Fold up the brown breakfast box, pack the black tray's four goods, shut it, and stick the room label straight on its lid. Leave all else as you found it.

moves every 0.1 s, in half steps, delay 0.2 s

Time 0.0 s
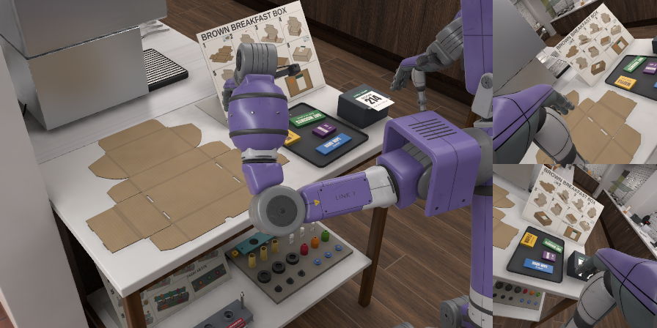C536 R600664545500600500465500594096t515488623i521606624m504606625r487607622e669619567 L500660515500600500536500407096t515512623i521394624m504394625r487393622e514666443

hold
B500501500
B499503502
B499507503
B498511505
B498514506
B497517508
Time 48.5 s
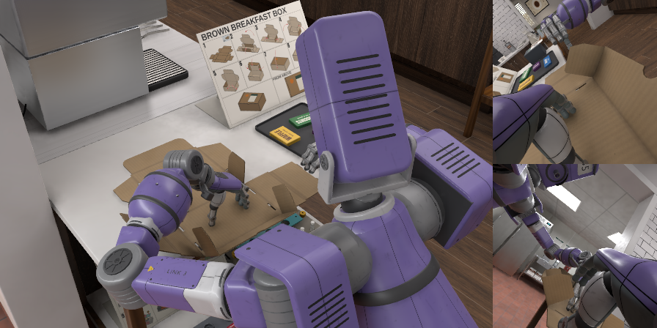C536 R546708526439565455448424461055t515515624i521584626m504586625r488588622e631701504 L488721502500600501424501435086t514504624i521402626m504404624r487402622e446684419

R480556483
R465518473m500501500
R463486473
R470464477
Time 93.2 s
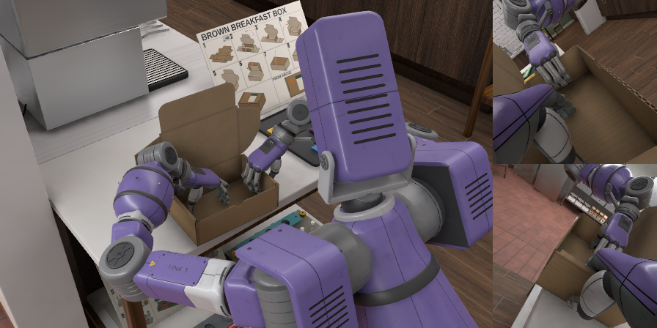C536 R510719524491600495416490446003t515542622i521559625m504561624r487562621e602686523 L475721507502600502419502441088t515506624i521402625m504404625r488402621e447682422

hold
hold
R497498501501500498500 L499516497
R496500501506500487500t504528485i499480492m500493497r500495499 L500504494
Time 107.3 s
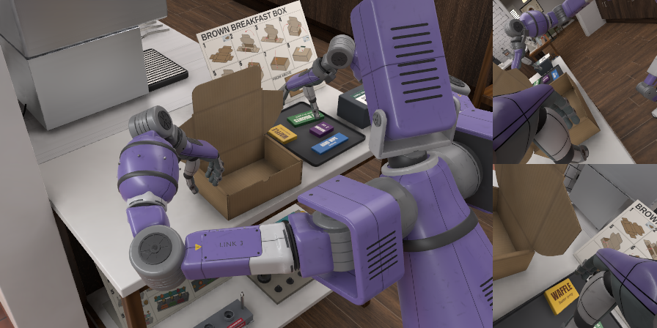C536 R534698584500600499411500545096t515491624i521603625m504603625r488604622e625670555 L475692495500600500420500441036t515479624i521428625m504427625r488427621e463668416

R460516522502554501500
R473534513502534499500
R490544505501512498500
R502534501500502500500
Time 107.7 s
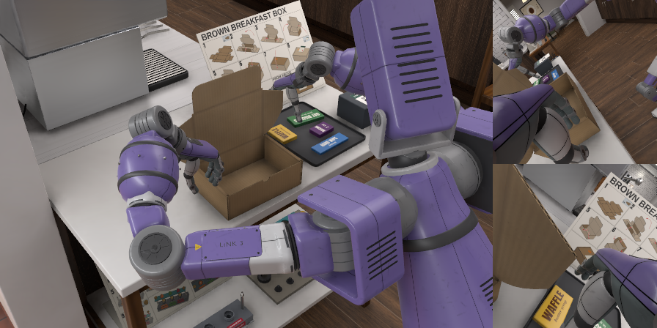C536 R525701589499600499435500576096t515491624i521603625m504603625r488604622e613671556 L475692495500600500420500441036t515479624i521428625m504427625r488427621e463668416

Re504500501
hold
hold
hold
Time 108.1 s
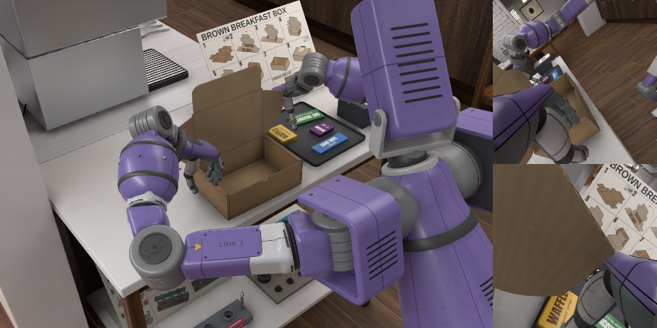C536 R524707589500600500440500580096t515491624i521603625m504603625r488604622e612673555 L475692495500600500420500441036t515479624i521428625m504427625r488427621e463669416

hold
R500524500
R500548500
R500560500
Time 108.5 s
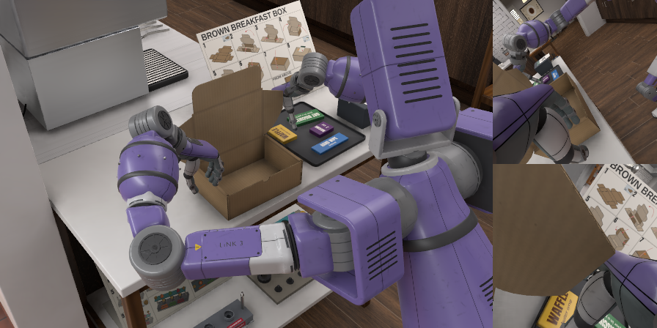C536 R524707589500600500439500580096t515491624i521603625m504603625r488604622e612673555 L475692495500600500420500441036t515479624i521428625m504427625r488427621e463669416

R500556500
R500542500
R500520500
R500506500
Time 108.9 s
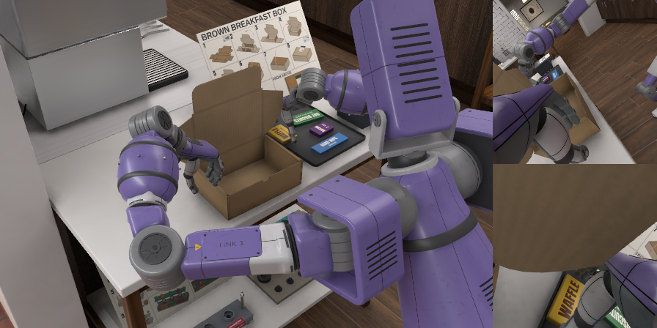C536 R524719589500600500439500580096t515491624i521603625m504603625r488604622e613678554 L475692495500600500420500441036t515479624i521428625m504427625r488427621e463669416

R500504500
hold
Rt500504500i500496500m501497500r500497500
Rt500510500i500491500m501491500r500492500
Rt500513500i500488500m501487500r500488500
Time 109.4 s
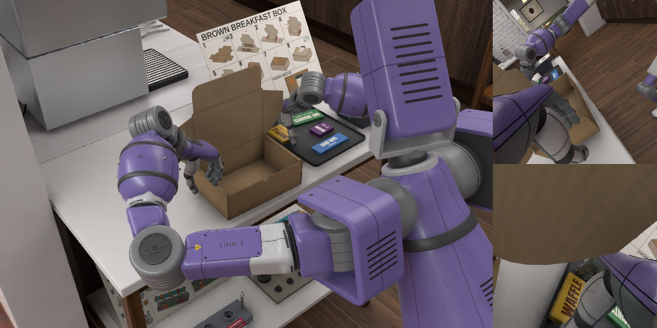C536 R524720589499600500439499580096t515491624i521603625m503603625r488604622e613679554 L475692495500600500420500441036t515479624i521428625m504427625r488427621e463669416

Rt500511500i500490500m500487501r500488500
Rt500506501i500497501m500497501r500494500
Rt500513501i500494501m500500501r500499500
R500500500t501520501i500491501m500498501r500498500
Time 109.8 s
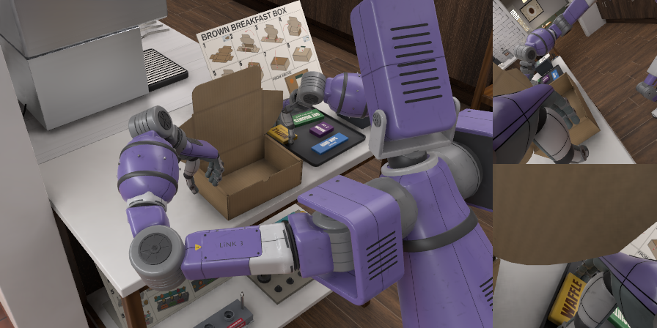C536 R524720590499600501439499580077t515501624i521592625m504593625r488592622e613679554 L475692495500600500420500441036t515479624i521428625m504427625r488427621e463669416

R500484500m500498500
R500462500i500489500m500496500
R500436500t500518500e496466507
R500428500e496460507
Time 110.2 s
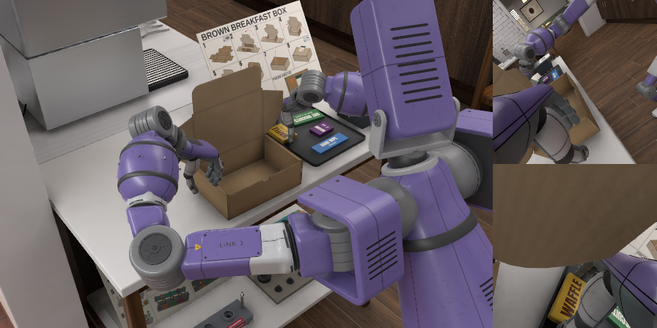C536 R524718590500600500439500580075t516503625i521593626m504594625r487593621e613679554 L475692495500600500420500441036t515479624i521428625m504427625r488427621e463669416

R500450500
hold
hold
R500500500
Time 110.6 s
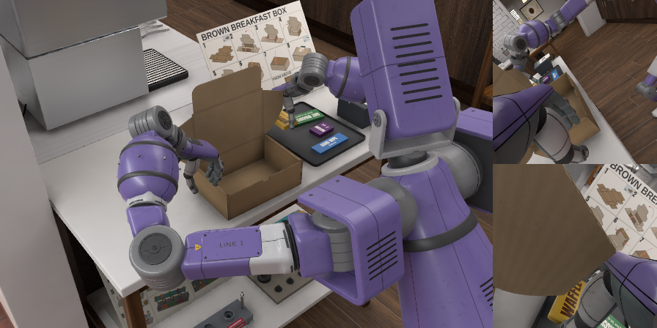C536 R524707589500600500439500580075t516503625i521592625m504593625r487593621e612673555 L475692495500600500420500441036t515479624i521428625m504427625r488427621e463669416

R504498495
R525486472
R550474444
R568466424
R575464416
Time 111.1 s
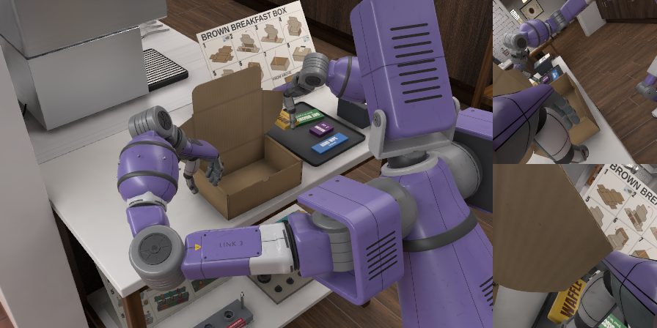C536 R526706587500600500439500580075t516503625i521592625m504593625r487593621e615673555 L475692495500600500420500441036t515479624i521428625m504427625r488427621e463669416

R574462412e568482495
R558464411e545478497
R500474415t499518500e484484504
R438486421e414494510
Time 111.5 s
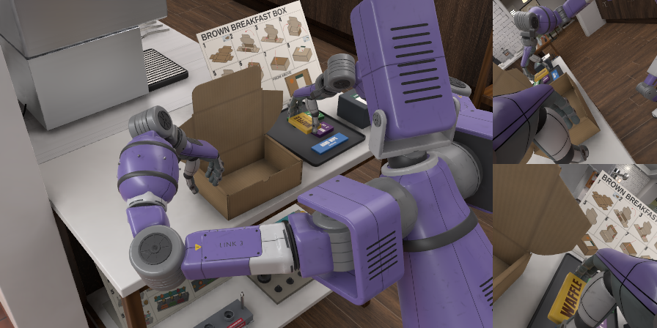C536 R541698570499600501439499580075t516503625i521592625m504593625r487593621e629671555 L475692495500600500420500441036t515479624i521428625m504427625r488427621e463669416

R404492423499500498500e379494506
R399494424e373494498
R402496429e379492487
R402504431500502500500e382496477
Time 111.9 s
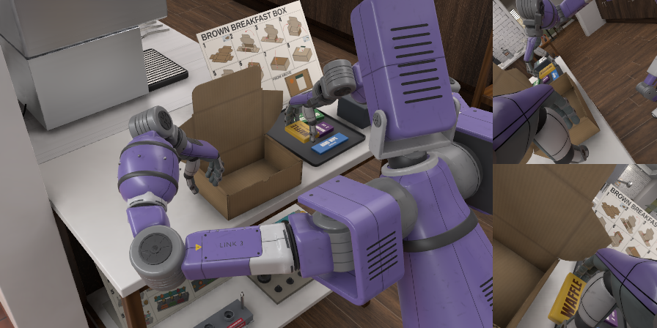C536 R532695553500600500440500580075t515503625i521592625m504593625r487593621e617669556 L475692495500600500420500441036t515479624i521428625m504427625r488427621e463669416

R395506431e381494466
R400514435e393500460
R430552456e436520470
R461594478
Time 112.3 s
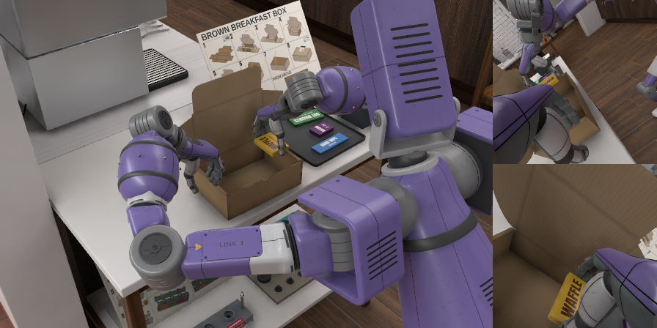C536 R511695538500600500440500580075t515503625i521592625m504593625r487593621e591667551 L475692495500600500420500441036t515479624i521428625m504427625r488427621e463669416

R481606492
R485592494
R491562495
R498538499
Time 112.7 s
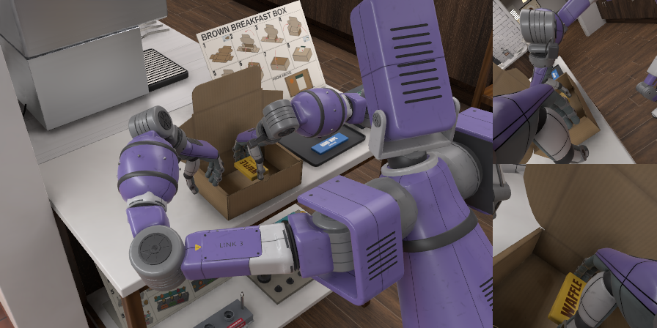C536 R501710532500600500440500580075t515503625i521592625m504593625r487593621e582674546 L475692495500600500420500441036t515479624i521428625m504427625r488427621e463669416

R501520502
R501510502
R500504500
hold
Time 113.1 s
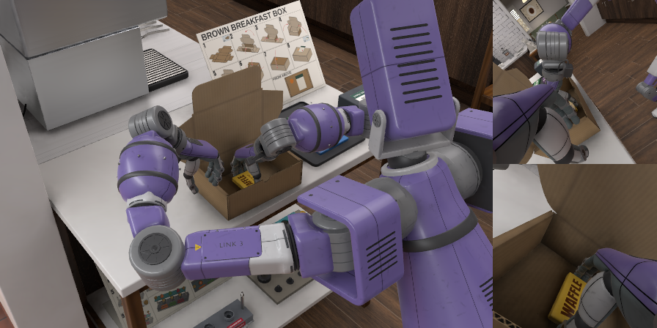C536 R499720532500600500440500580075t515503625i521592625m504593625r487593621e582680545 L475692495500600500420500441036t515479624i521428625m504427625r488427621e463669416

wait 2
Rt500513500i499492501m500497500
Rt500504500i500497500m500499500r500499500
Rt500499500i500501500m500501500r500501500
Rt500499500m500502500r500502500
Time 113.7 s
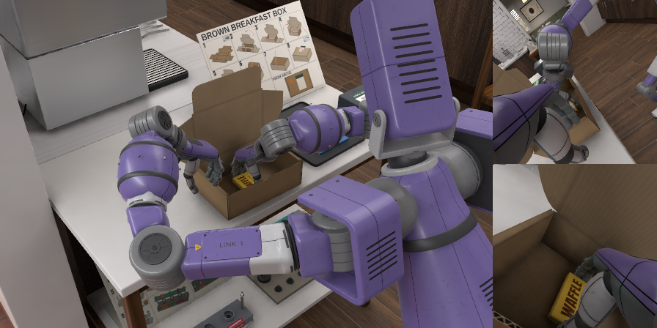C536 R499720532500600500440500580076t515502625i521593625m504593625r487593621e582680545 L475692495500600500420500441036t515479624i521428625m504427625r488427621e463669416

Rt500499500i500502500m500502500r500502500
Rt500498500i500502500m500503500r500503500
Rt500496500i500505500m500505500r500506500
Rt500496500r500505500
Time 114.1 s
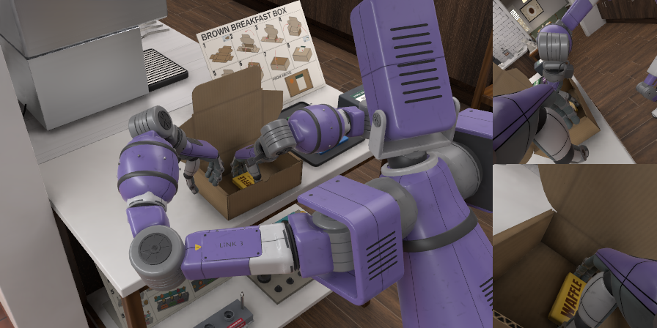C536 R499720531500600500440500580080t515500624i521595625m504595625r487595621e582680545 L475692495500600500420500441036t515479624i521428625m504427625r488427621e463669416

Rt500497500
Rt500498500
R500498500
R500488500
R500470500
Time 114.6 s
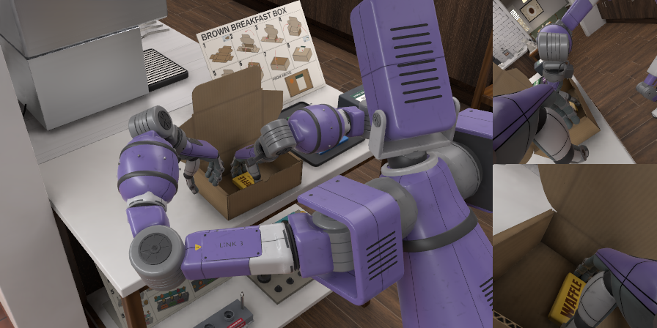C536 R499720532500600500440500580090t515495624i521599625m504599625r487600622e582680545 L475692495500600500420500441036t515479624i521428625m504427625r488427621e463669416

R504442501e498464508
R510418503t500503500i500497500m500497500r500497500
R525410507t500508500i500491500m500491500r500491500
R541416516500502500500t500502500i500499500m500499500r500494500
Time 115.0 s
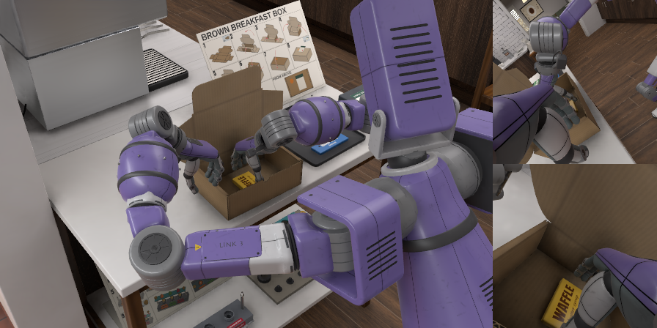C536 R500712532500600500440500580090t515494624i521599625m504599625r487600622e582677546 L475692495500600500420500441036t515479624i521428625m504427625r488427621e463669416

R567444535t500507501i500497501m500498500r500494500
R591474550500504500500t500503500i500496500m500496500e588488535
R604490556499504498500i500496500m500495500r500496500e607496534
R604492556499504498500t500501499i500498499m500495500e611498527
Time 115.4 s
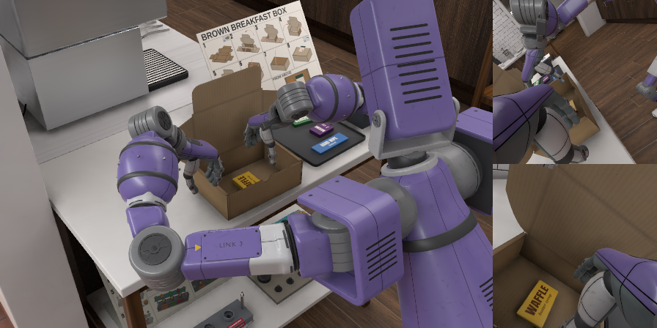C536 R511697537499600500441499581078t515501625i521594626m504595625r487592621e588669550 L475692495501600500420500440036t515479624i521428625m504427625r488427621e463669416

R603500562499506498500t500499500i500501500m500499500e614502517
R596504568500508500500t500507500i500496500m500497500e615506507
R591508571500508500500t500502500i500498500m500499500e613502498
R589510579501508498500t500505500i500497500m500498500
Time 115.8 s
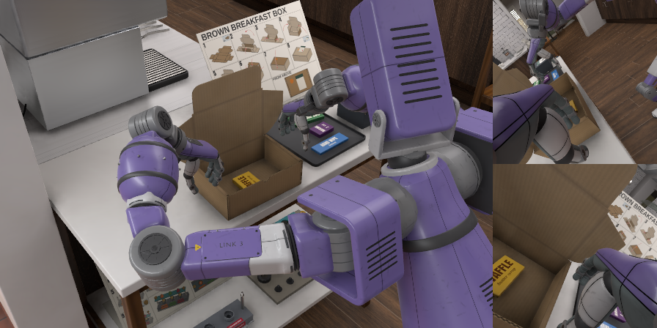C536 R533696549500600500444500583072t515503625i521591625m504589625r487589621e612669556 L475692495500600500420500440036t515479624i521428625m504427625r488427621e463669416

R557510590501506498500t500498500i500501500m499500500
R519508604500504500500m500501500
R497508614500504500500i500501500m500501500
R490508618500506500500
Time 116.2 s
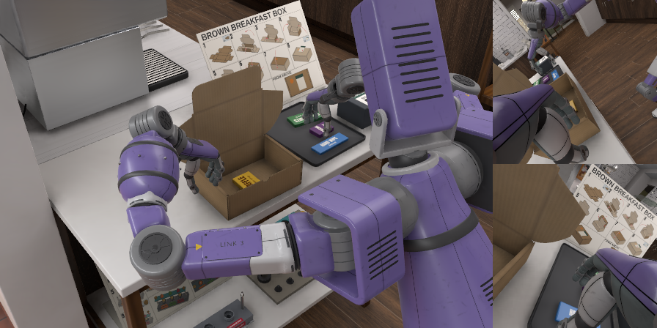C536 R548698567500600500448500586067t515507625i521588626m504588625r487589622e632670554 L475692495500600500420500440036t515479624i521428625m504427625r488427621e463668416

R488508616
R487508619502504501500e467494507
R488508617502504501500
R487510613502504501500
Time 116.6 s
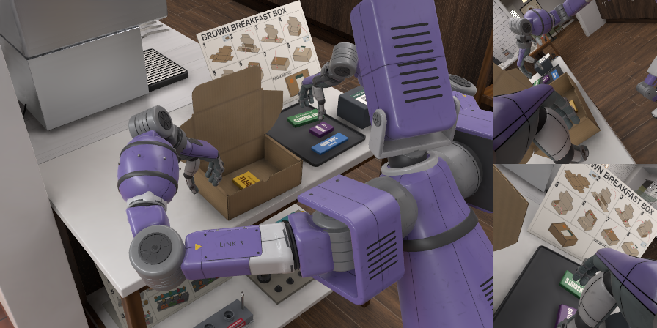C536 R546700592500600499451501587069t515505625i521589626m504589625r487589622e630670555 L475692495500600500420500440036t515479624i521428625m504427625r488427621e463668416

R490526576
R494542534502502501500
R497532510
hold
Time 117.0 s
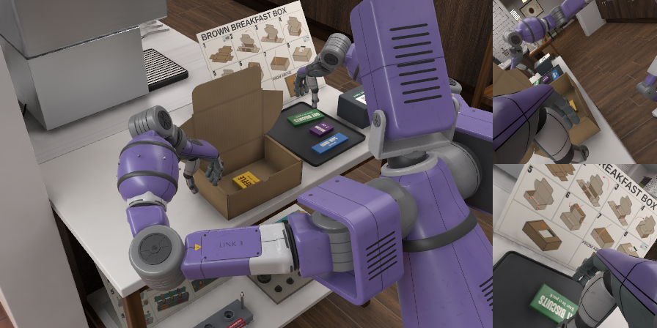C536 R544704611500600499453501588069t515505625i521589626m504589625r487589622e622670556 L475692495500600500420500441036t515479624i521428625m504427625r488427621e463669416

R498500499
R500500500502500501500
hold
R500504500
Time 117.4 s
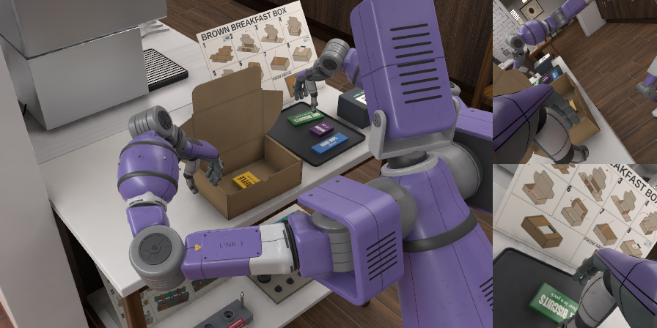C536 R544707612500600500453500588069t515505625i521589626m504589625r487589622e621672556 L475692495500600500420500441036t515479624i521428625m504427625r488427621e463669416

R498524499
R500546500
R500560500
R500558500
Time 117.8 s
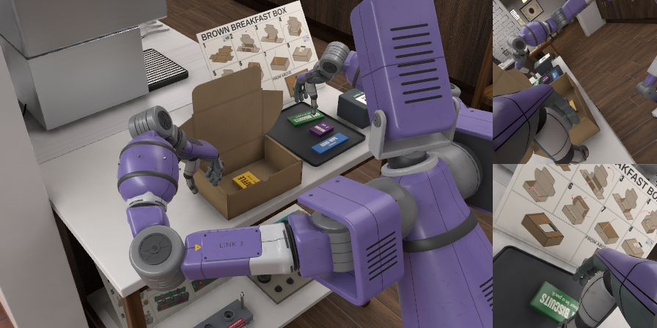C536 R544710612500600500453500588069t515505625i521589626m504589625r487589622e621673555 L475692495500600500420500441036t515479624i521428625m504427625r488427621e463669416

R500540500e501510498
R500522500
R500506500
hold
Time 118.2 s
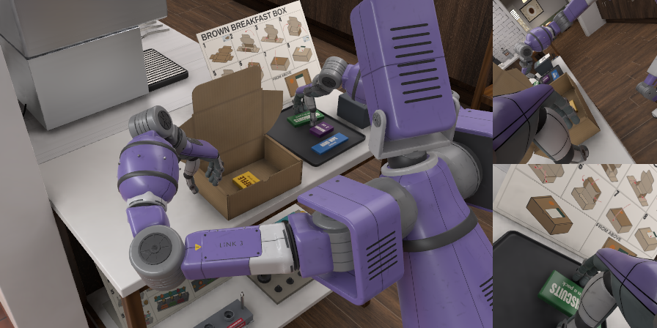C536 R544720612500600500453500588069t515505625i521589626m504589625r487589622e622677555 L475692495500600500420500441036t515479624i521428625m504427625r488427621e463669416

hold
Rt500503500i500498500m500498500r500496500
Rt500510500i500494500m500497500r500495500
Rt501517499i500491500m500495500
Rt501518499i500491500m500494500r500496500
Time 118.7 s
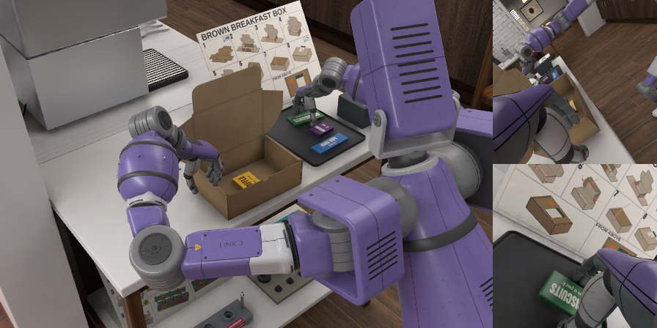C536 R544720612500600500453499588067t515506625i521587626m504589625r487587621e622677555 L475692495500600500420500441036t515479624i521428625m504427625r488427621e463669416

R500502500t501516498i500490499m500492499r500494500
R500484500t501513498i500489499m500491499r500491500
R500462500t501512498i500487499m500492500r500493500
R500438500t500514497r500498500
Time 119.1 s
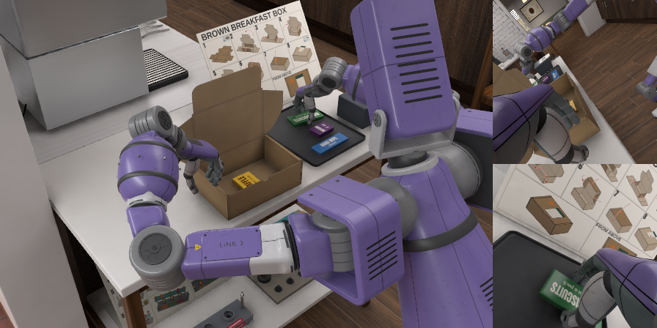C536 R544720612500600500453500588046t516520624i521580625m504581625r487581622e622677555 L475692495500600500420500441036t515479624i521428625m504427625r488427621e463669416

R500430500t499516497r500499500
R500452500i500491498
R500480500
R500498500
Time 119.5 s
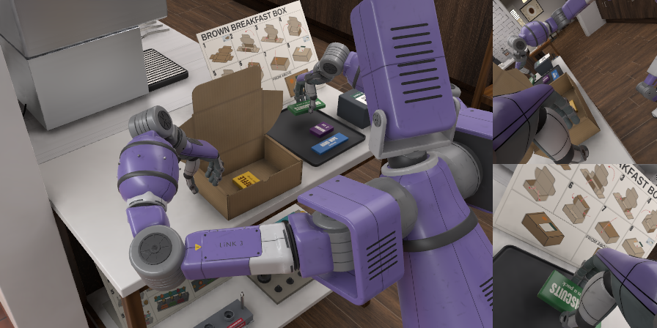C536 R544708612500600500453500588045t516518624i521578626m504578625r487579622e622673555 L475692495500600500420500441036t515479624i521428625m504427625r488427621e463669416

hold
R500498494
R501492461
R503482426500498500500
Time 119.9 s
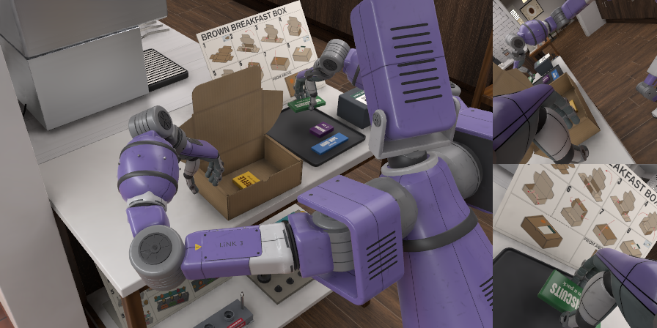C536 R544707612500600500453500588045t515518624i521578625m504579625r487579622e621672556 L475692495500600500420500441036t515479624i521428625m504427625r488427621e463669416

R505476399500496500500e540492497
R506474389498496499500e538488497
R506472383498496499500
R504472382498494499500
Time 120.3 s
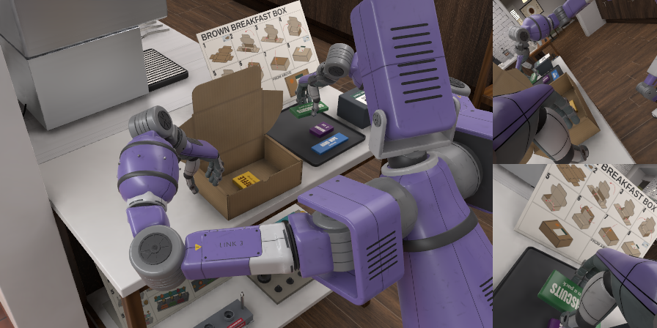C536 R545703596500600501452499588045t515518624i521578625m504578625r487579622e627671555 L475692495500600500420500441036t515479624i521428625m504427625r488427621e463669416

R504472382
R499472383499496498500
R466478398499494498500e452488509
R428486414498492499500e414490510
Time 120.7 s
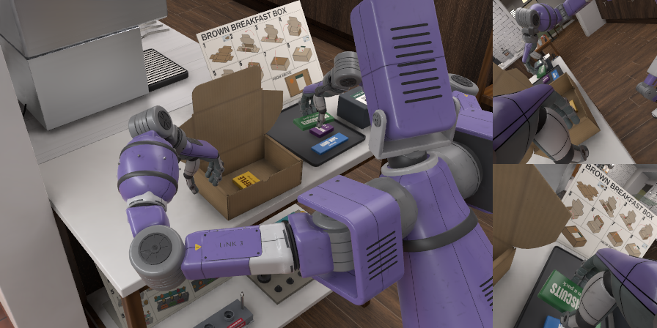C536 R545697571499600501449499586045t515518624i521578625m504578625r487579622e632670555 L475692495500600500420500441036t515479624i521428625m504427625r488427621e463669416

R408490423498492499500e393494503
R405492426498492499500e389494496
R407496428500494500500e389494488
R405504428500494500500e387496479
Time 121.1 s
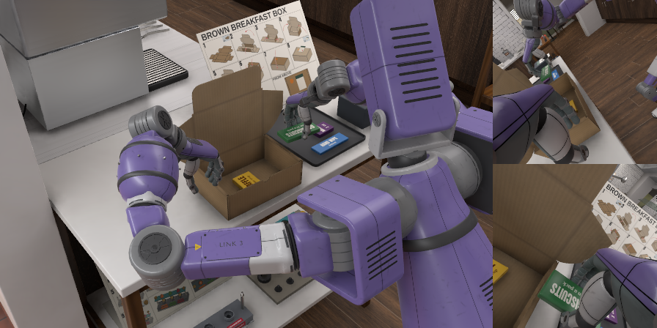C536 R531694553500600500445500583045t515518624i521578625m504579625r487579622e616668556 L475692495500600500420500441036t515479624i521428625m504427625r488427621e463668416

R402506429500494500500e392496472
R407512435e401498466
R426540449499496502500
R451570469
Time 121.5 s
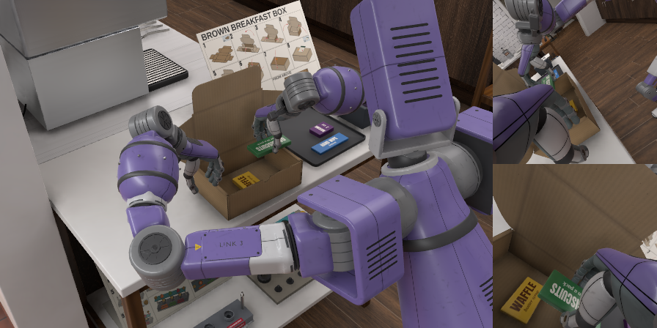C536 R510695538501600500441501581045t515518624i521578625m504579625r487579622e593667552 L475692495500600500420500441036t515479624i521428625m504427625r488427621e463669416

R470588483
R481580492
R489560495
R498534499
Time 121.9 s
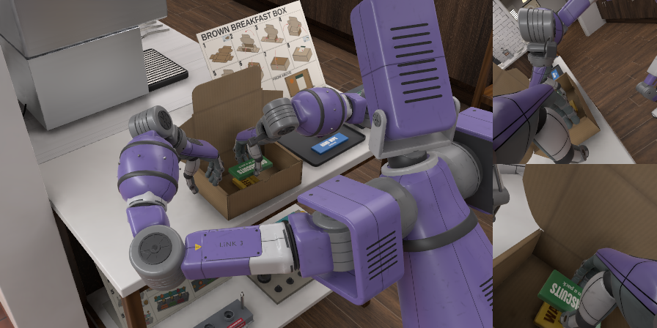C536 R500710532500600500440501580045t515518624i521578625m504579625r487579622e582673546 L475692495500600500420500441036t515479624i521428625m504427625r488427621e463669416

R502520501e502504501
R502512501
R500504500
hold
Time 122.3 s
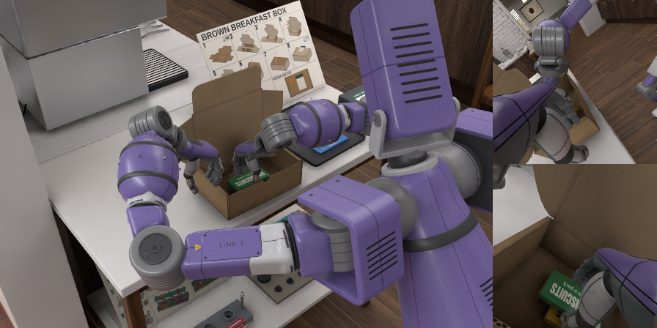C536 R499717531500600500440500580045t515518624i521578625m504578625r487579622e582678545 L475692495500600500420500441036t515479624i521428625m504427625r488427621e463669416

hold
Rt501508499i499496500m500498500
Rt499500500i500499500m500499500r500499500
Rt500499500i500501500m500501500r500501500
Rt500499500i500501500m500502500r500502500
Rt500499500i500502500m500503500r500503500
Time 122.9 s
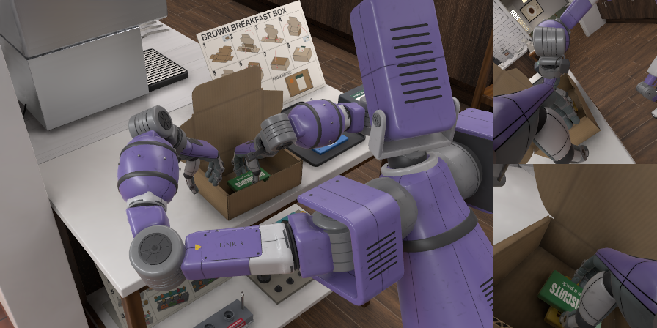C536 R499717531500600500440500580047t516517624i521579625m504579625r487579622e582678546 L475692495500600500420500441036t515479624i521428625m504427625r488427621e463669416

Rt500498500i500503500m500504500r500504500
Rt500493500i500505500m500507500r500505500
Rt500494500i500503500m500507500r500503500
Ri500502500
hold
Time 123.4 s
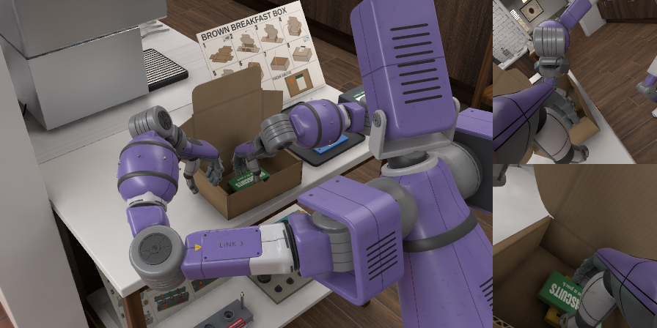C536 R500717531500600500440500580055t515513625i521582625m504583625r487584622e582678546 L475692495500600500420500441036t515479624i521428625m504427625r488427621e463669416

R500494500m501502500
R500480500m501501500
R502458501m500498500
R506432502m500497500
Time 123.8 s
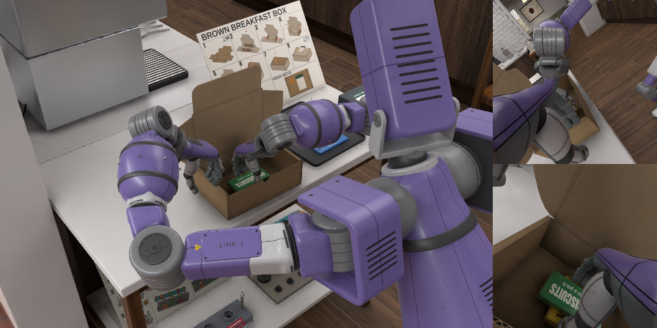C536 R500717531500600500440500580062t515509625i521584625m504588625r487585622e582678546 L475692495500600500420500441036t515479624i521428625m504427625r488427621e463669416

R521422508500496500500t500494500i500507500m500504500r500507500
R540428518500488500500t500489500i500511500m500509500r500511500
R563448533501476498500e573476534
R584470548500466500500e613484542
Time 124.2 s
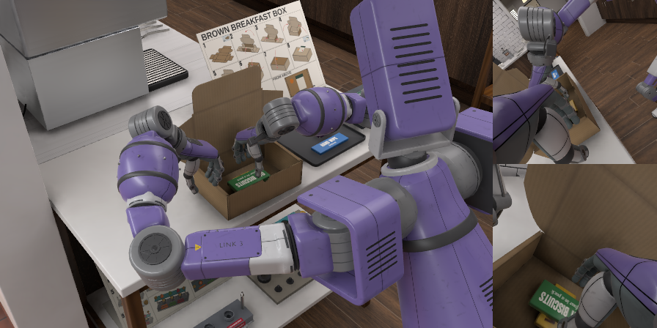C536 R501704532500600500440500580064t515508625i521586625m504587625r487586622e582672547 L475692495500600500420500441036t515479624i521428625m504427625r488427621e463669416

R595488553500460500500
R597492554500458500500
R590496554499454498500
R576502552499450498500
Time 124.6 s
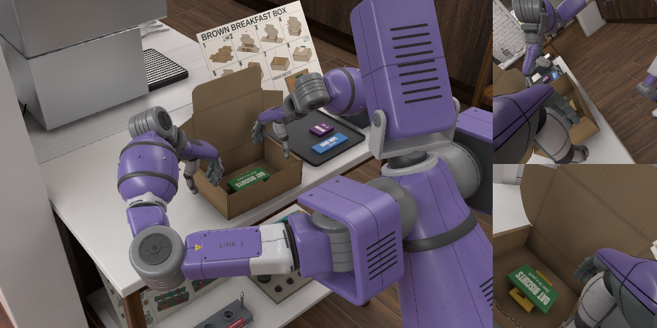C536 R518697541499600500423499564082t515498625i521595625m504595625r487595622e604669555 L475692495501600500420500441036t515479624i521428625m504427625r488427621e463669416

R568506552498446499500
R562506550498444499500
R564506552500442500500
R562508552500442500500
